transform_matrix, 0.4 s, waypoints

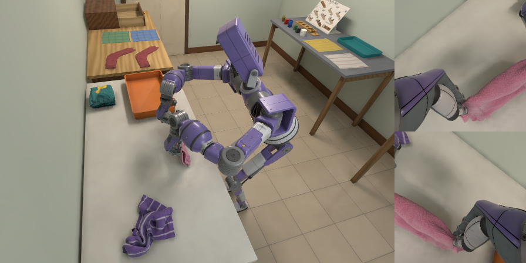R 494 -102 118, -48 0 -88, 88 1 -48, 0, tips 15 35 125, 21 49 125, 4 49 125, -13 47 122. L 493 106 117, -48 0 -88, -88 0 48, 0, tips 16 -35 125, 22 -49 125, 8 -50 126, -12 -47 122. Base. Camera 661 859 1034, -23 -66 -71, -96 28 5
right matrix: -0.006 0.878 -0.478 0.494 1.000 0.007 0.000 -0.102 0.004 -0.478 -0.878 0.118; gripper: 0.000; thumb: 0.015 0.035 0.125; index: 0.021 0.049 0.125; middle: 0.004 0.049 0.125; ring: -0.013 0.047 0.122
left matrix: 0.002 -0.878 -0.479 0.493 -1.000 -0.001 -0.003 0.106 0.002 0.479 -0.878 0.117; gripper: 0.000; thumb: 0.016 -0.035 0.125; index: 0.022 -0.049 0.125; middle: 0.008 -0.050 0.126; ring: -0.012 -0.047 0.122
base: 0.000 0.000 0.000

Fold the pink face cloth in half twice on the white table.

right matrix: -0.007 0.872 -0.489 0.520 1.000 0.006 -0.003 -0.102 0.000 -0.489 -0.872 0.110; thumb: 0.019 0.070 0.108; index: 0.019 0.027 0.114; middle: 0.005 0.040 0.120; ring: -0.013 0.048 0.122
left matrix: 0.002 -0.873 -0.487 0.518 -1.000 0.000 -0.004 0.106 0.003 0.487 -0.873 0.110; thumb: 0.019 -0.070 0.108; index: 0.018 -0.028 0.115; middle: 0.005 -0.038 0.119; ring: -0.012 -0.048 0.122
